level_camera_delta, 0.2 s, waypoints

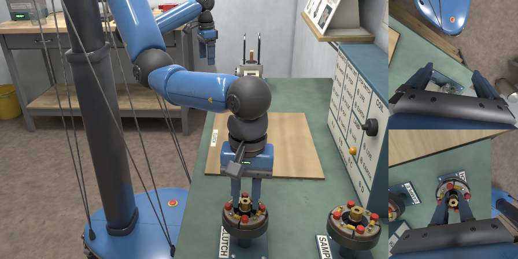R 80 463 538, 0 100 0, -98 0 20, 27. L 31 439 1408, 0 100 0, -30 0 95, 94. Base. Camera 593, -2 48 88, 100 5 0

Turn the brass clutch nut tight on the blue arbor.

R500499500500500500482 L500500500 B500500500
